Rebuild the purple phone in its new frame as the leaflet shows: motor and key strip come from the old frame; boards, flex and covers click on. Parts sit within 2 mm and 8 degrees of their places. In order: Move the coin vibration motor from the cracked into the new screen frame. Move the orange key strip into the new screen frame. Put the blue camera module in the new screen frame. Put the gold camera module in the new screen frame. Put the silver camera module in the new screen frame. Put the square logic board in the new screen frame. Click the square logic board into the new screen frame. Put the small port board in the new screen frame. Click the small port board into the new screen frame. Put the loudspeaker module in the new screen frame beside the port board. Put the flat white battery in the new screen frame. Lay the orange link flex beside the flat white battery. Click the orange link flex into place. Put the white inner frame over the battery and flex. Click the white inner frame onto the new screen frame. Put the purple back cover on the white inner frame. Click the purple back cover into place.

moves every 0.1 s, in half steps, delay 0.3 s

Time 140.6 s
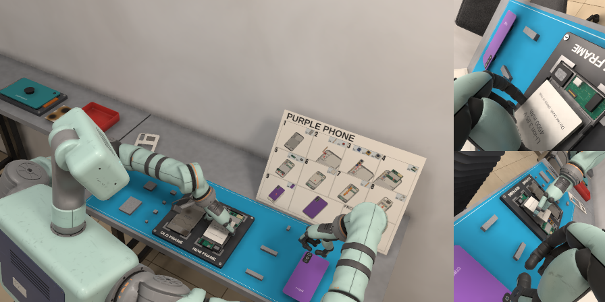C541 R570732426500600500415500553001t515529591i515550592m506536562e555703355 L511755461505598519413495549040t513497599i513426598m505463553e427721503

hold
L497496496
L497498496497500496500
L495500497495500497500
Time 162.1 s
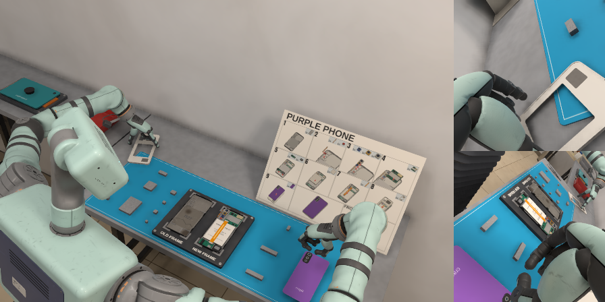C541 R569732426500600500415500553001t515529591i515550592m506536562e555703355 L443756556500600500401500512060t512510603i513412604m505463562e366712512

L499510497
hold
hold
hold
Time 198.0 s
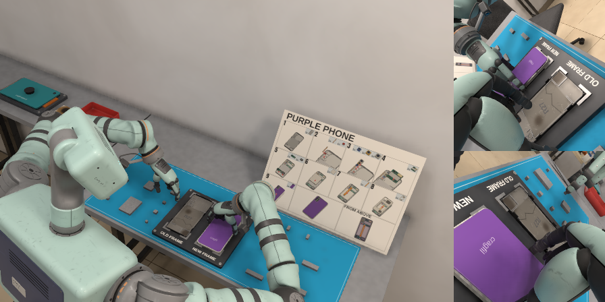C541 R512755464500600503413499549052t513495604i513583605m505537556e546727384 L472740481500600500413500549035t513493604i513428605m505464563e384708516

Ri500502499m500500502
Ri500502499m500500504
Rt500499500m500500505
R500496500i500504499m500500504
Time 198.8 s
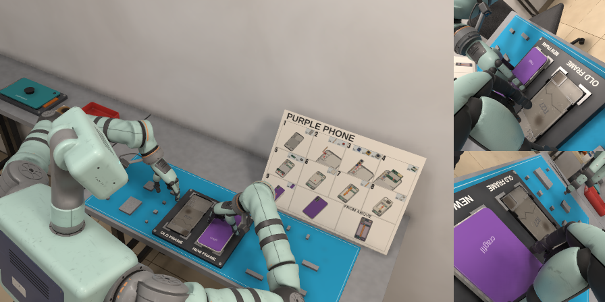C541 R512755464500600503413499549057t512491604i513586605m505536561e546727384 L472740481500600500413500549035t513493604i513428605m505464563e384708516

R498482499
R498488499
hold
hold
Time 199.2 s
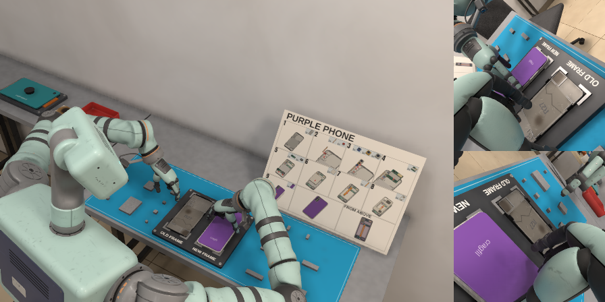C541 R512751464500600503413499549058t512491604i513587604m505536562e547725385 L472740481500600500413500549035t513493604i513428605m505464563e384708516

Rt501505501i500497501
R497498496498500499500t501511501i500492501
R497500496t500514501i500488501
R498500499t500511500i500489500
R498500499497500501500t500508499i500490499
R498500499t500508500i500492500m500500499
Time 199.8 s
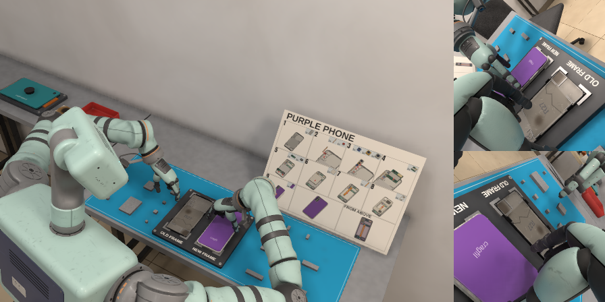C541 R512751464501600502413499549048t513498605i513582606m505536562e547725385 L472740481500600500413500549035t513493604i513428605m505464563e384708516

R498500499t499500500i500499500m500500501
R499500497t500505500i500494500m500501500
R499500497498500499500t500499500i499500500m500500501
R499500497
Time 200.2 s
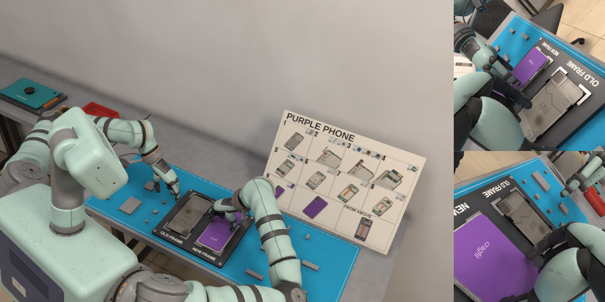C541 R512752464500600501413500549031t513510605i513569605m505536562e547725385 L472740481500600500413500549035t513493604i513428605m505464563e384708516

R498502499i500502500
R498504499
R499502497
R499502497i500501500
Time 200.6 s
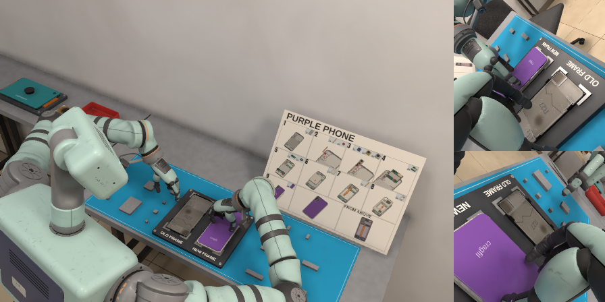C541 R512753464501600500413501549031t513510605i512569605m505537563e547725385 L472740481500600500413500549035t513493604i513428605m505464563e384708516

hold
hold
R501506498
R501510498
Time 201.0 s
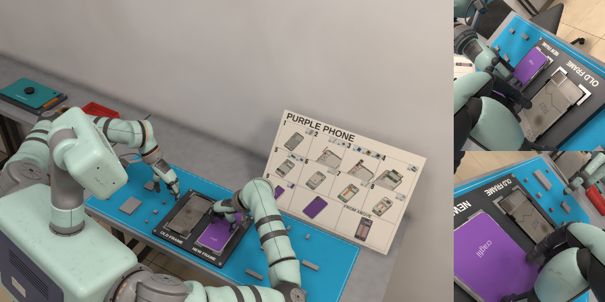C541 R512753464500600500413500549031t513509605i512569605m505536563e547725385 L472740481500600500413500549035t513493604i513428605m505464563e384708516

R499514497
R501518498t500500499
R501522498
R501524498i501502500
R501528498t500501500
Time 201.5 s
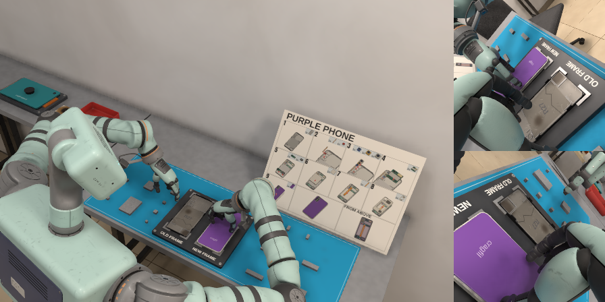C541 R512753464500600501413500549032t513509604i512569605m505536563e547726385 L471740481500600500413500549035t513493604i513428605m505464563e384708516

R501530498i501502501
R501532498t500502501
R502500501500500500500t500504501 L502500501
hold
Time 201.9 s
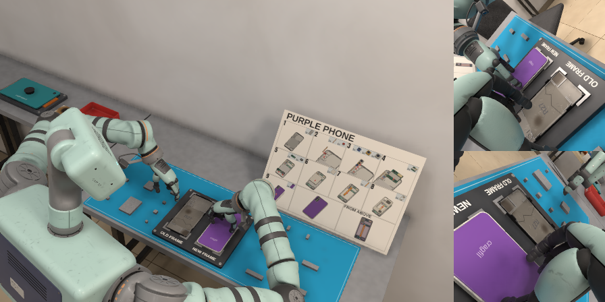C541 R512754464500600501413499550032t513507604i512568604m505536563e547726385 L471740481500600500413500549035t513493604i513428605m505464563e384708516

Ri501502501
hold
Ri499500500
hold
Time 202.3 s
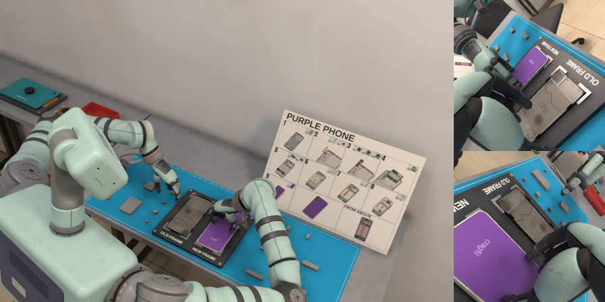C541 R512753465499600501413499550031t514509604i514570606m505536563e547726385 L472741481500600500413500550035t513493604i513428605m505464563e384708516

R498500499
R501498498i500499500
R501496498t500506500i500496500m500500499
R498492499t501513499i501487499m500500497
R496486498498500499500t500499500i500500499m500500499
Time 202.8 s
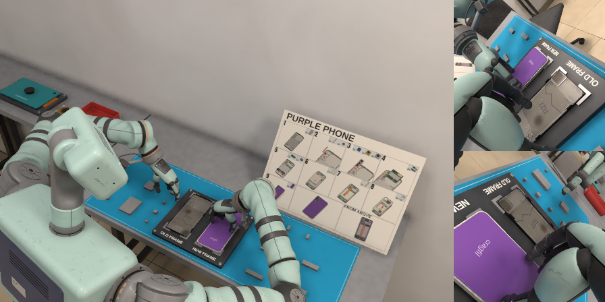C541 R512753464500600501413499550030t513510605i513570606m505536563e547726385 L472741481500600500413500549035t513493604i513428605m505464563e384708516

R499484497t500495500m500500501
R499488497i499507500
R498492499m500500501
hold
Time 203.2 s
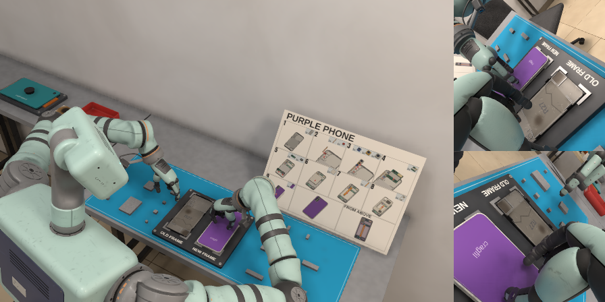C541 R512751464500600500413500550025t513514604i513566605m505536562e547724386 L472741481500600500413500549035t513493604i513428605m505464563e384708516

hold
R511492488500504500500t500499500
R527486476500508500500t500494500i500506500
R541480465500514500500t500488500i500511500
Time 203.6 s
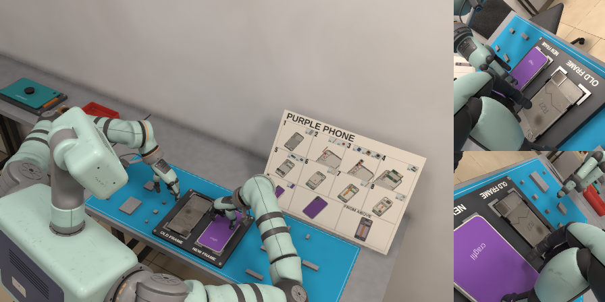C541 R512751464500600500413500550030t513510604i512569605m505536563e548724386 L472741481500600500413500549035t513493604i513428605m505464563e384708516

R552474458500520500500t500484500i500515500
R563470450500526500500
R570468447500528500500
R570468445497528501500
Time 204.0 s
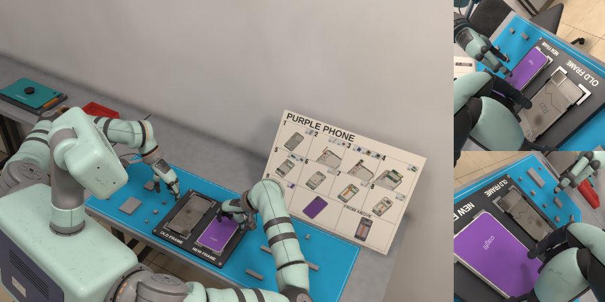C541 R521747458500600500419500559046t513500605i512580606m505536563e551720376 L472741481500600500413500550035t513493604i513428605m505464563e384708516

R568468446497526501500
R562470452500524500500e501476444
R554472459500520500500
R540478467498514499500
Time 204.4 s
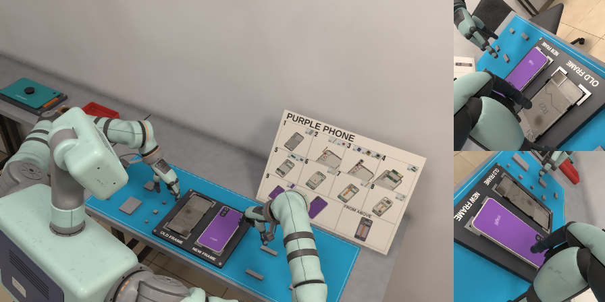C541 R536740446499600500433500574055t513493604i512585605m505536563e554713360 L472741481500600500413500549035t513493604i513428605m505464563e384708516

R528486477498508499500
R514490487
R503496495
hold
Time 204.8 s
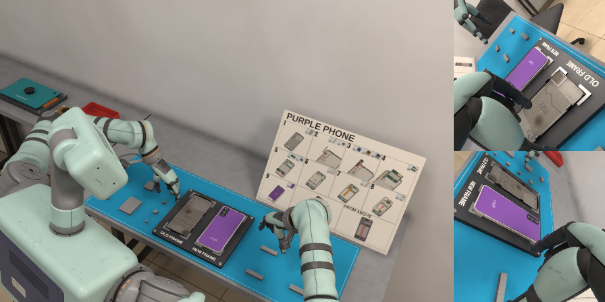C541 R546736439499600500442500581055t513493604i512585605m505536563e553708351 L472741481500600500413500549035t513493604i513428605m505464563e384708516

hold
hold
hold
hold
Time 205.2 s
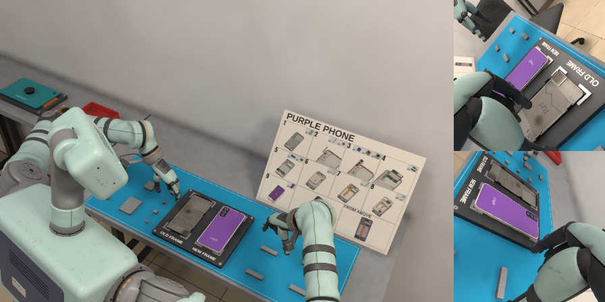C541 R547736438499600499442500581055t513493604i512585605m505536563e553708351 L472741481500600500413500549035t513493604i513428605m505464563e384708516

hold
R498496499
hold
hold
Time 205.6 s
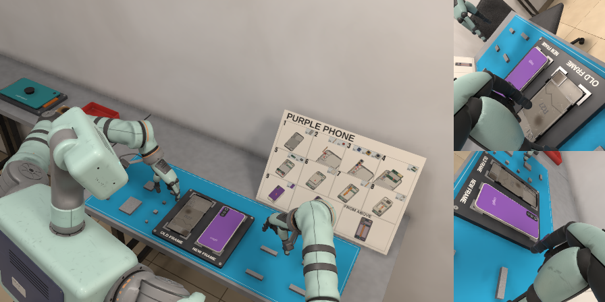C541 R547736438499600499442500581055t513493604i512585605m505536563e553708351 L472741481500600500413500549035t513493604i513428605m505464563e384708516

hold
hold
hold
hold
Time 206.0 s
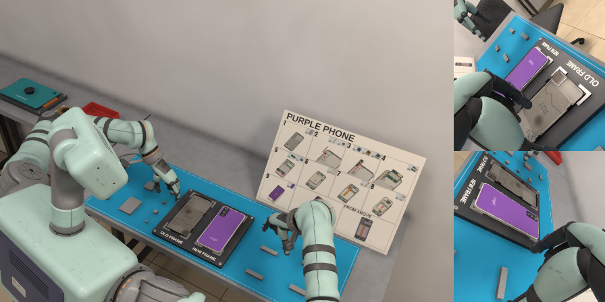C541 R547736438499600499442500581055t513493604i512585605m505536563e553708351 L472741481500600500413500549035t513493604i513428605m505464563e384708516

done
